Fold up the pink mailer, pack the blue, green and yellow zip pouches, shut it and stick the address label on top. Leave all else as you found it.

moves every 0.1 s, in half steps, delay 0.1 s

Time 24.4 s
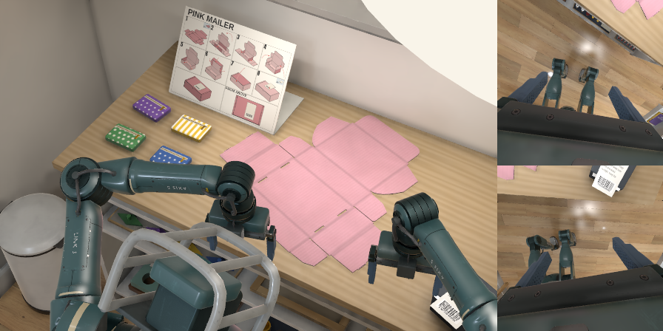C548 R558822462499600500596501473110e584778392 L481831490500600500596500473110e408787504

hold
B501502498
B504506494
B509512487
B514519480
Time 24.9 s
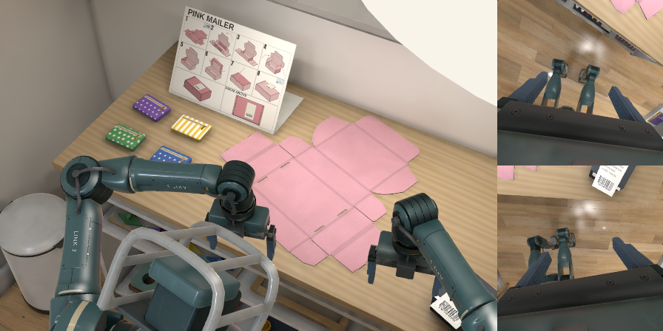C548 R557822462499600500596501472110e582778392 L481831492500600500596500472110e408787507

B518525474
B521529470
B524533466
B526535464
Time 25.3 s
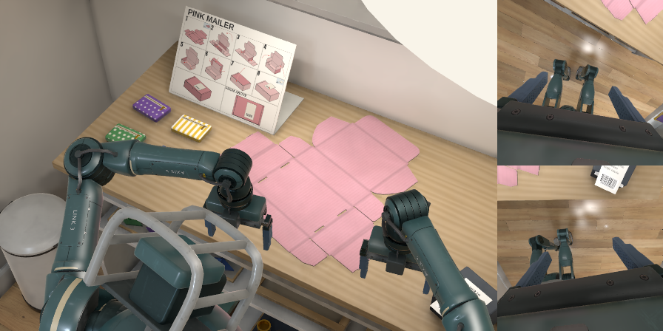C548 R553822465499600500593501464110e571778393 L479831501500600500593500464110e408787522

B527536462
B527535462
B526534463
B524532466
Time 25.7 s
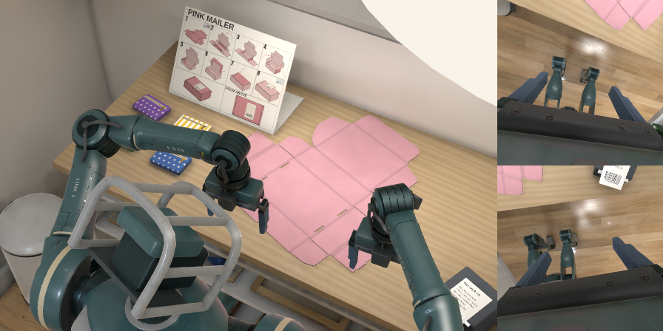C548 R548822470500600500589501454110e558778396 L479831513500600500589500454110e410787542

B521529470
B518524475
B514519481
B509513487
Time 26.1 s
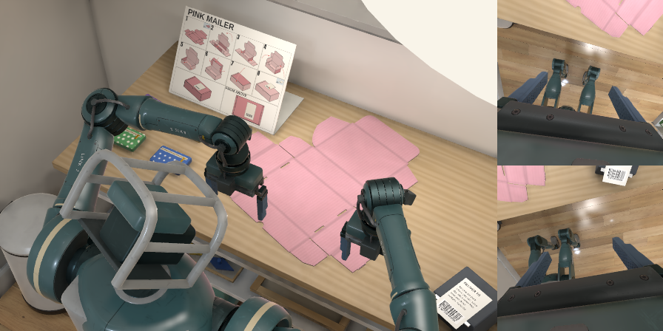C548 R545822473500600500585500447110e550778399 L479831522500600500585500447110e413787555

B504506493
hold
hold
hold
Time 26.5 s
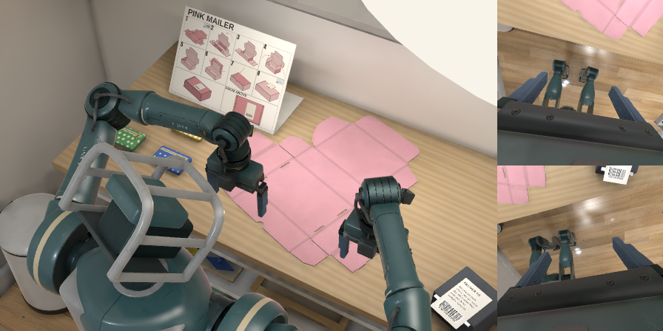C548 R545822473500600500584501446110e548778399 L479831523500600500584500446110e413787557

hold
hold
hold
R491498527522528526494 L523504469468476495493
R485492555545556554489 L545504437435454488486
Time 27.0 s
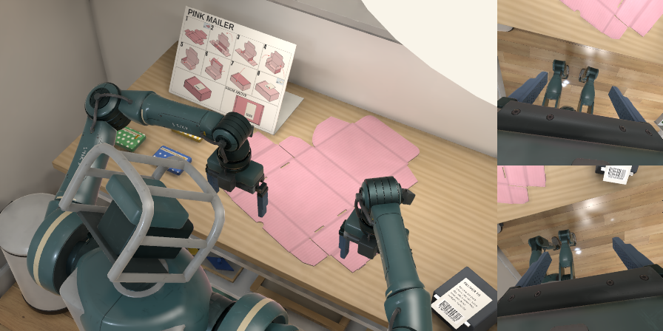C548 R544822474498600501584502445110e549780398 L479831523500600499585499447110e413789558

R488478570554568572500 L561492429420440487500
R495464570549568575495 L565476439421438492490
R505450571545566580500 L569460455419436496500
R519442569540564584494 L572452472419434500494e488552515
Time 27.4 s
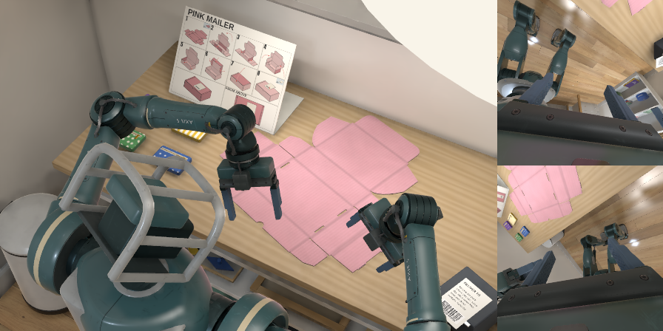C548 R542817488462581545535558426094e554799392 L492828509518585450597476495090e413802562

R534436564536558589500 L574442493420436505500e484546513
R547430558534554593495 L575438509421436506494
R560434552529550596500 L577436531420438509500
R571438547525544601494 L575436549419438512493
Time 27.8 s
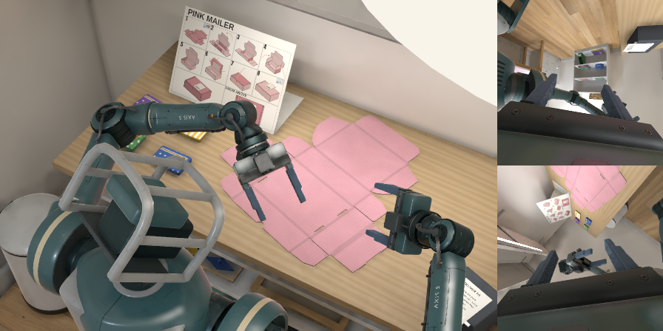C548 R552801502450528582453570447083e556814391 L509815509550544425584498554078e411811564

R582444542521538603500 L572438567419440512500
R590454539520532604495 L568444582421442513494
R591470537517526599500 L560456592423446514500
R589484535513522594500 L551466598428450514500
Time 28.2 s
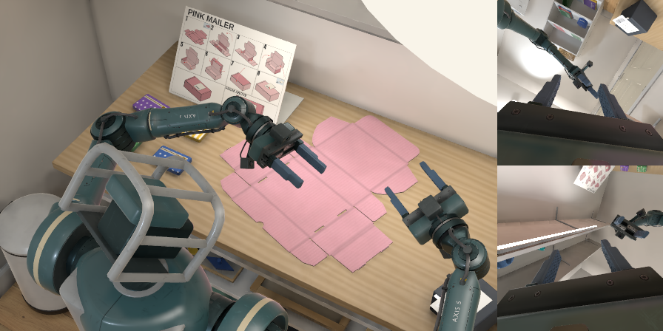C548 R567792509464487592410529468072e557813392 L522804523574513434558537572065e409818565

R567492526509516568500 L533478574448464508500
R532496513505508533500 L516490535475484502500
R507496500
hold
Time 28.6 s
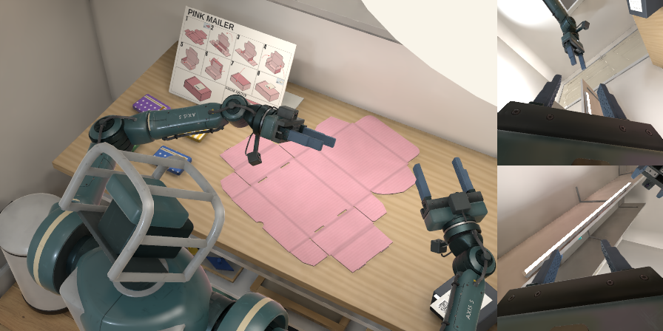C548 R579790513480471594403492477072e557809394 L528800535586499449541562567065e408820565

hold
hold
hold
R497498499
hold
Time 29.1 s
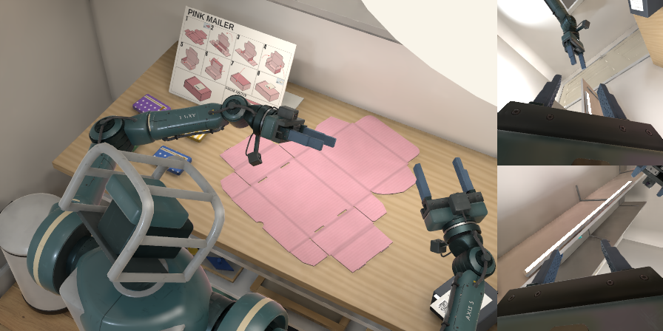C548 R578790513480471594403493477072e557810394 L528800535586499448541561567065e408819565

hold
R505500504500500507494 L502498506497496502494
R531506515504502536500 L513494542473482506500
R562512529506506568500 L526492584449468509500
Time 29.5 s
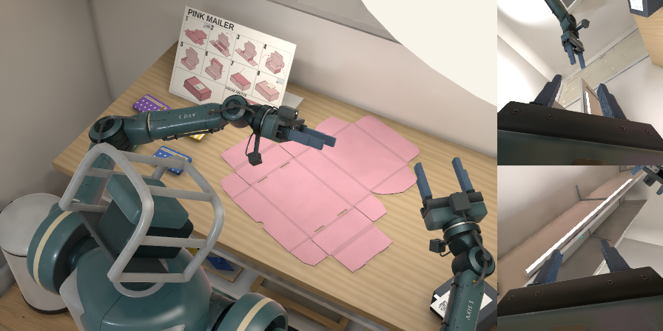C548 R580790514483468593404483477066e558808395 L529799537588497453537566565059e407819565

R580528543507508591494 L528498617429458512494
R584540553508508604500 L525506634419452512500
R578558561507506610494 L516518642414448511494
R570572571505504614500 L508532645414448511500
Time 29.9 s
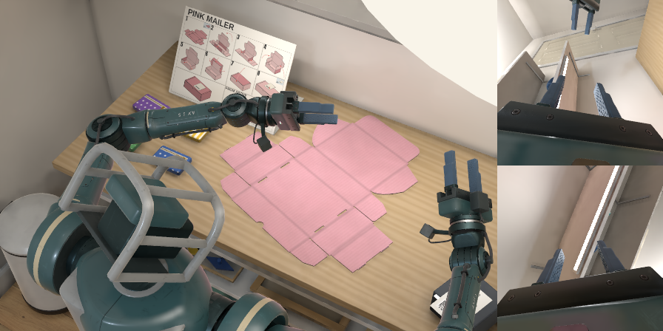C548 R597798525512462592437426478054e561803407 L534801564599489488514595527047e405818566

R552588581503502615494e513474594 L496544641414450511494
R533600588500500614500e504462605 L487558635413450509500
R512608592496500612494e497464609 L478570624412448507493
R493612595492502613500 L470580612413448506500e507468496
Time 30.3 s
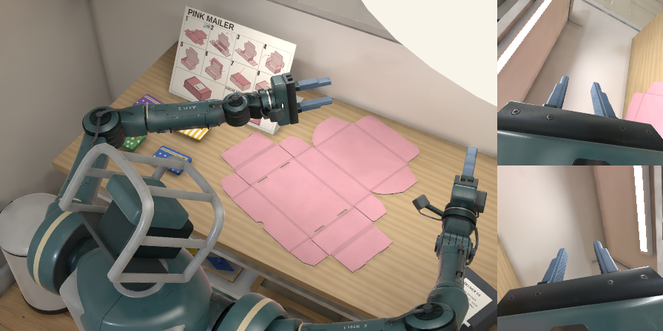C548 R605821545536486592519404478042e563797428 L531814595594504533509592462034e405811565

R468620597486504614493 L462590596414448508494e507474496
R442622597480504613500 L455600582414448508500e508476495
R412620593474506610492e464472614 L449602562414448508493e511476495
R403610575472508600500 L443608544414446508500e511486495
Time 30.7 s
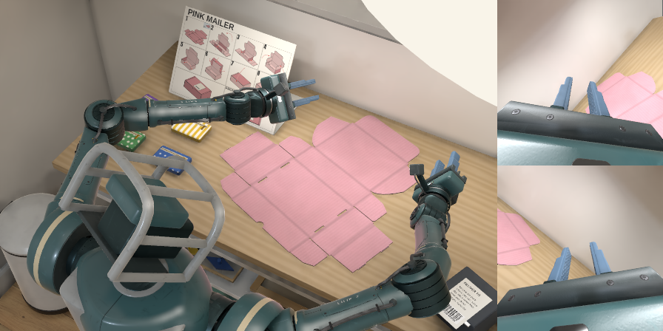C548 R594843563534523591577438487026e559795449 L523832609579531552525562425021e406806564

R432564542478506562500 L453586523431456507500
R474526512 L476546506464478504500
R499502498498502504500 L496512498
hold
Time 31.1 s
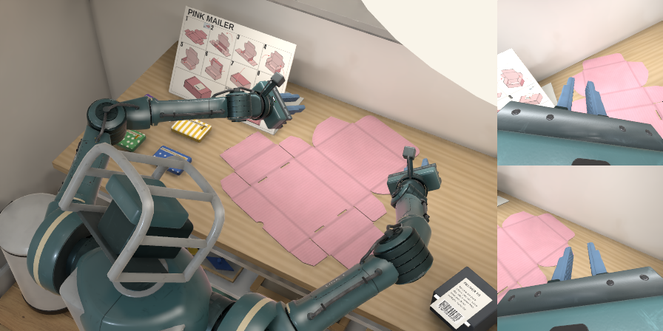C548 R585852568528540587591461489026e555792458 L517843612567550554539538416021e407806564

R500498500
L502498499500500500500
L502498499
hold
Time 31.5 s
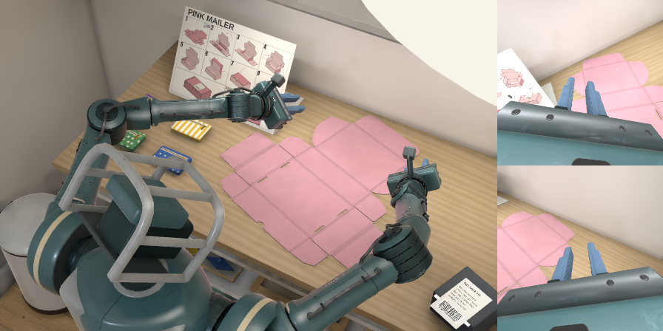C548 R585852569528540587591460489026e555791458 L517843612567550554539538416021e408806564

R503500501
hold
R502502499
hold
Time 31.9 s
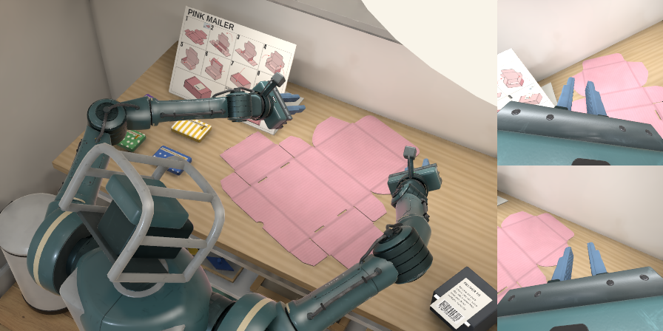C548 R586852568528540587591460489026e555792458 L517843612567550554539538416021e408806564

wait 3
R502498499501500502500
R502496496500502504500
R505494492503502508500
R502492489504504509500
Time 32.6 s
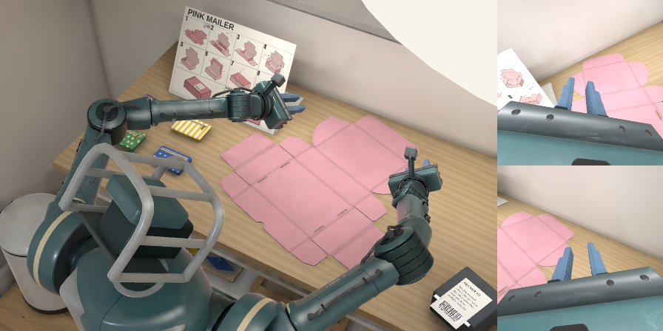C548 R586851568528541587592462488026e555792457 L517843612567550554539538416021e408806564

R505492485503504512500
R505488485503506515500e500486488
R505486482504506517500e499482487
R506484480505508518500
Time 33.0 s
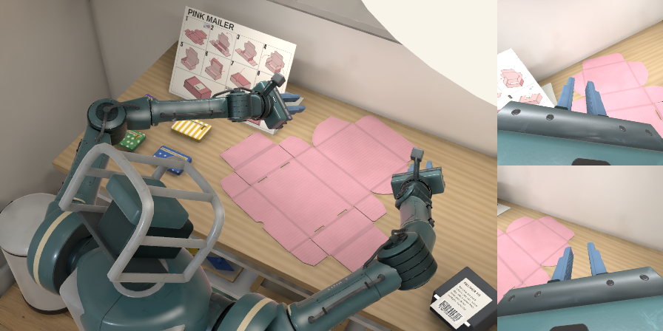C548 R587849565527541587595471484026e556789454 L517843612567550554539538416021e408805564

R508484476504510521500
R509484473505510526500
R508484471506510527500
R505484468505512530500
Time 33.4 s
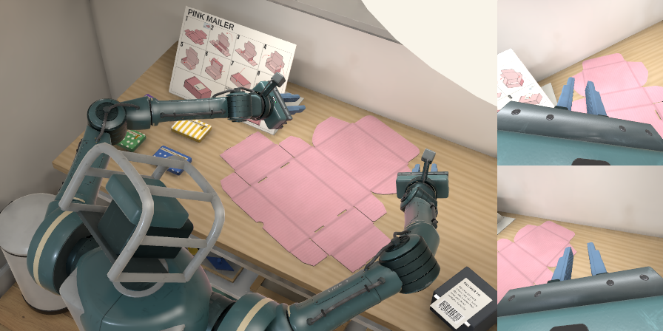C548 R589845559525542587597490477026e557788447 L517843612567550554539538416021e408806564

R504482466506514532500e498480468
R503482465506514534500
R503484460507516536500
R502484458506516539500
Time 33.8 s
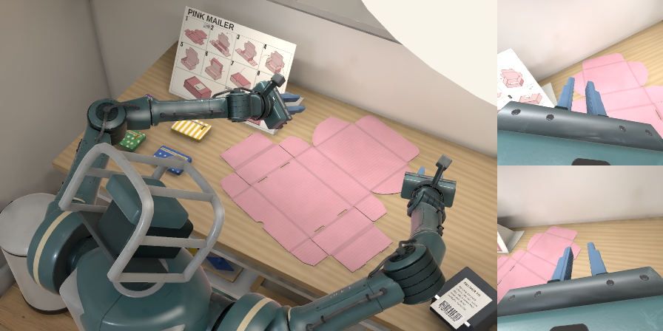C548 R589842553523544587594512469026e557784440 L517843612567550554539538416021e408806564

R499484458507518541500
R496486457507518543500
R493488457506520546500e500494452
R492488455506520546500e501500450
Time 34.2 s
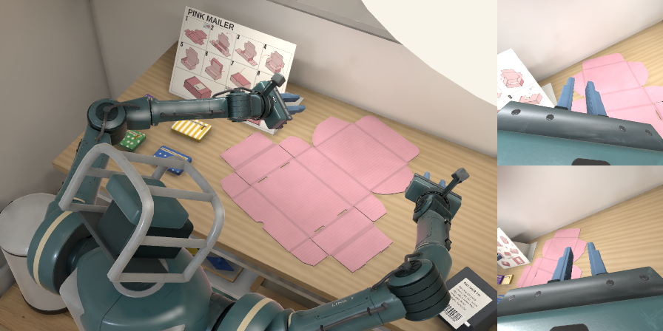C548 R589839544520546587582540459026e557783430 L517843612568550554539538416021e408806564

R488490453507522551500e500502445
R484492453508524552500e500506445
R482494454506524553500
R482496450507524555500e500518438
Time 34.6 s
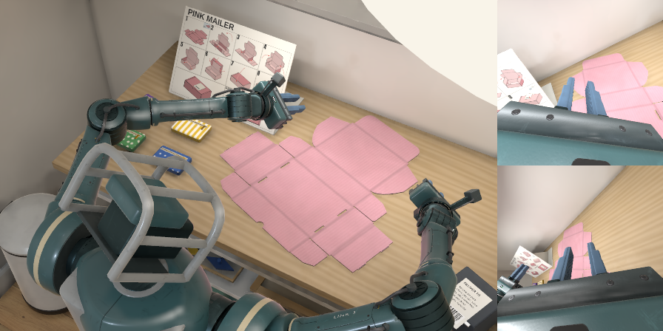C548 R586837534517548586556567452026e557783419 L517843612568550554539538416021e408806564

R481502441512524555500e500536423
R486512438516516542500 L500500500
R493520445519506521500
R496526457521498503500
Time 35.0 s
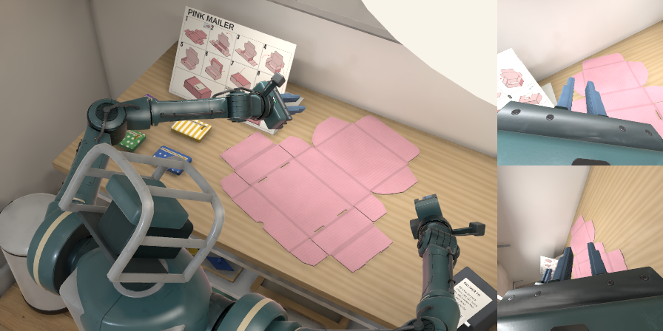C548 R583838522512545589524585454026e557794402 L517843612568550554539538416021e408806564

R488530470523494492500
R478530481526492488500
R466526491526492488500
R458520501527492487500
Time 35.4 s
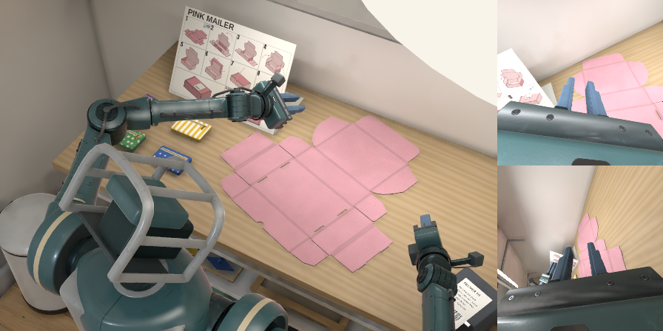C548 R580844516510528595530590470026e557818391 L517843612567550554539538416021e408806564

R455514512526490485500
R472512523518490484500
R499512527505490485500
R520512527494492487500e507534533
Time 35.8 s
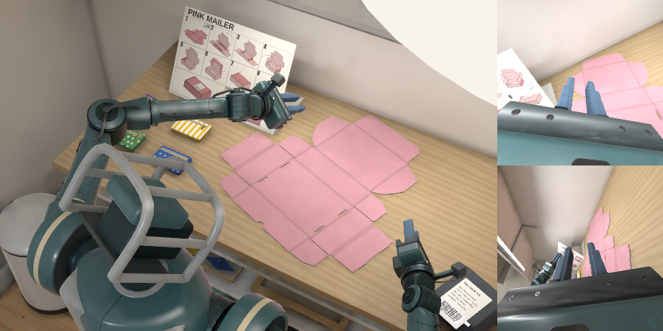C548 R573847519506513599542590486026e554839392 L517843612567550554539538416021e408806564

R529512526488492489500e514514536
R531510525485492488500e515508538
R528508525485490488500e513510539
R525504527485490488500e514508543
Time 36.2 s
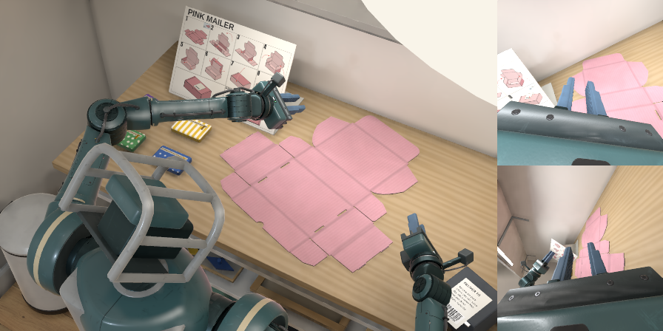C548 R579849525502521598550584481026e557842400 L517843612567550554539538416021e408805564

R521504529485490488500e515504545
R519500529485490488500e515500545
R517496527485488488500e515494545
R515494526484488486500e516486547
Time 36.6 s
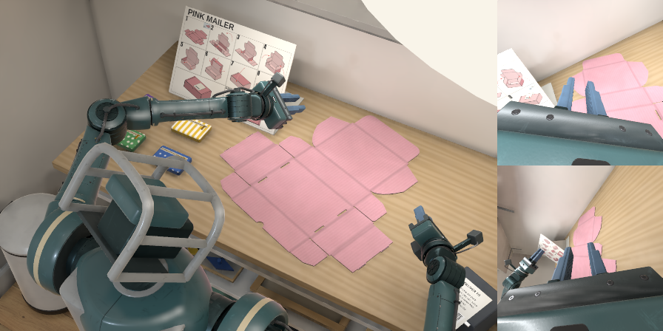C548 R583850531496531595559578477026e560842410 L517843612567550554539538416021e408806564

R515490526484488486500e515482545
R514486522484488486500e515480545
R513484520484490486500e514476543
R512480518484490486500e513472542
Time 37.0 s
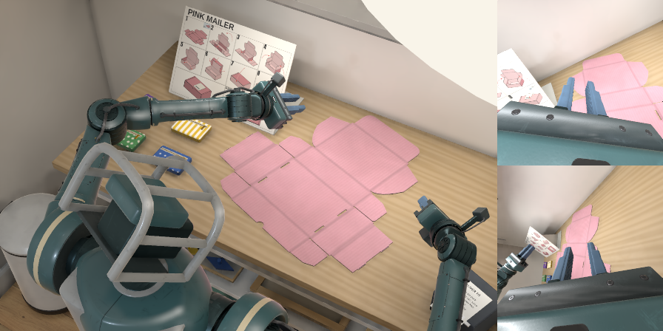C548 R586847536491542590568569475026e563838419 L517844612567550554539538416021e408806564

R509480518482490488500e511470543
R496484519479488490500e509472547
R468494528475486495500e506474553
R430510539468484502500e503474567
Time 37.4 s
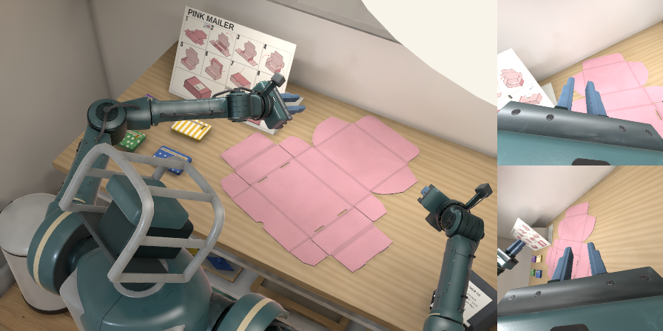C548 R584844541487557581576558472026e565832429 L517843612567550554539538416021e408806564

R395524544459482507500e497478580
R380530540457484507500e492482584
R384530527457486504500e488482581
R396526515460490500500e486480571
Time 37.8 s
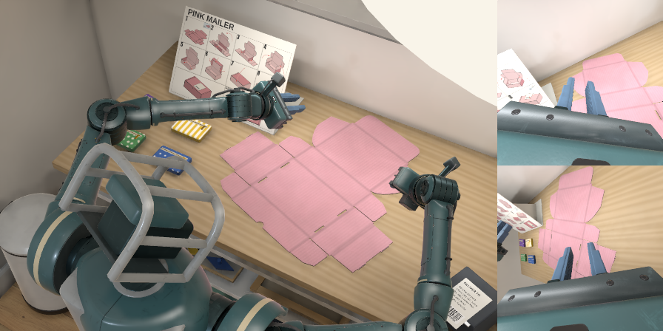C548 R564849549477575562577553466026e563828445 L517843612567550554539538416021e408806564

R408522509462494496500e484476567
R421516503466496491500
R433510500469498489500
R446508497472500487500
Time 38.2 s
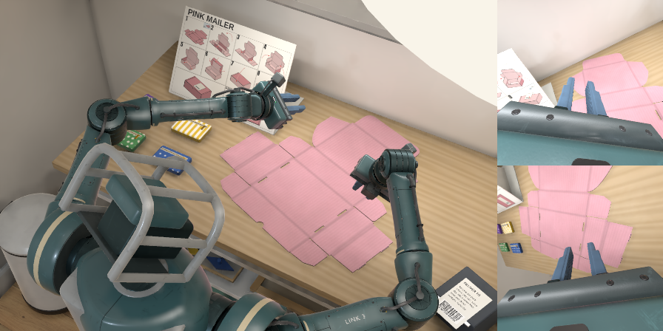C548 R546853550477589539581540457026e560824457 L517843612567550554539538416021e408806564

R455506496475500487500
R462502493480500487500
R470500494484502486500
R476500496487502487500
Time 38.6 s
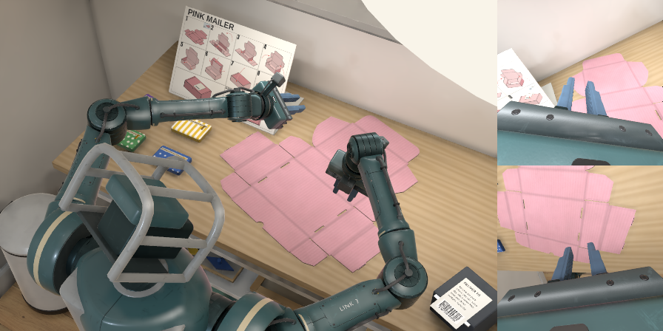C548 R536854549488597523584522450026e557820465 L517843612567550554539538416021e408806564

R482500498489502490500
R486500497491502494500
R493500497495502496500
hold
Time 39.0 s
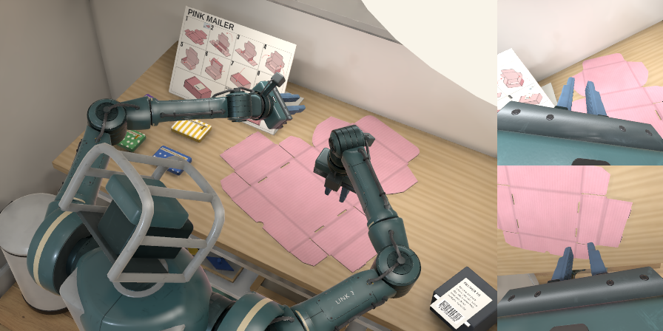C548 R533855549493598517584515448026e555819469 L517843612567550554539538416021e408806564

hold
R500518514500500500492 L481526489478484507495
R502536529499500498485 L463550476455470512491
R503548538 L455562467445462514500
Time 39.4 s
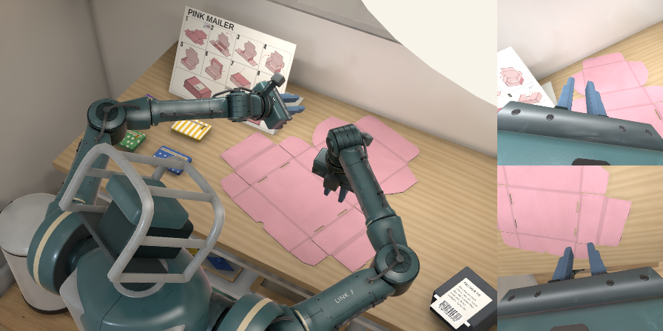C548 R533858551494599516584514448012e553820471 L513848610560561552546527416012e408805564

R503546538500498500495 L452562467445460514496
R502546537 L453560464445462514500e509504499
R503548534502500499495 L453560464443462515494
R502550529 L453562464445462514500
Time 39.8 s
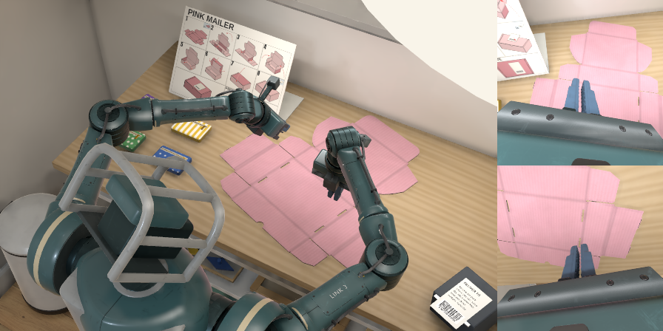C548 R533866558494599516584514448001e549824477 L505859604542582540565504424002e409807564

R501552523e485516517 L454568463447462513500
R501556513 L464584471457470511500
R500554504 L477592479469480508500
R500536500500500500500 L488566489
